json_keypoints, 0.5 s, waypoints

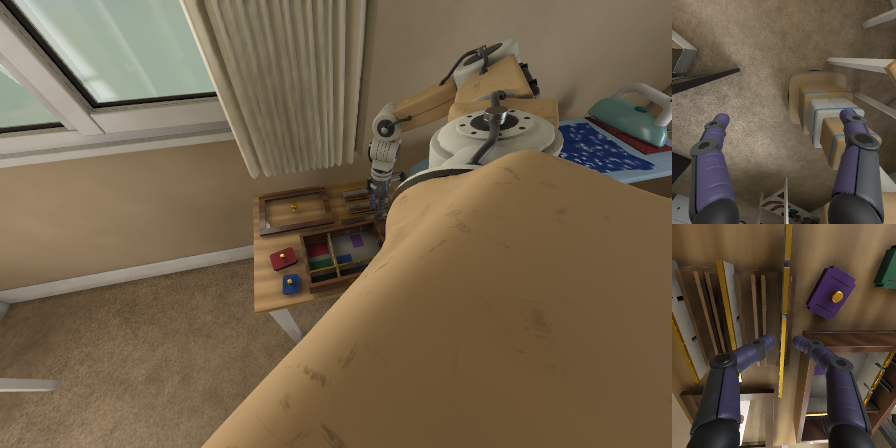R 205 -557 58, -4 5 -100, -71 70 6, 19, tips 0 -18 146, 0 17 147. L 330 290 320, 0 0 -100, 0 -100 0, 126, tips 0 75 146, 0 -74 147. Base. Head -58 54. Camera 56 -64 656, 31 -50 -81, -85 -53 0
{"right": {"points": [210.7, -563.1, 178.0, 219.1, -571.2, 57.0, 191.6, -543.7, 59.6], "thumb": [0.0, -18.1, 146.2], "index": [0.0, 17.5, 146.8]}, "left": {"points": [329.8, 289.6, 440.5, 329.7, 216.6, 320.4, 329.6, 362.7, 320.5], "thumb": [0.0, 74.6, 146.0], "index": [0.0, -74.0, 146.6]}, "base": [0.0, 0.0, 0.000], "head": [-1.012, 0.937]}

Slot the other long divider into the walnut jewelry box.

{"right": {"points": [212.0, -562.2, 164.1, 213.6, -563.5, 43.7, 199.6, -549.3, 45.0], "thumb": [0.0, -8.3, 146.2], "index": [0.0, 7.0, 146.9]}, "left": {"points": [329.7, 289.7, 440.4, 329.6, 216.6, 320.4, 329.5, 362.7, 320.4]}, "head": [-1.011, 0.937]}
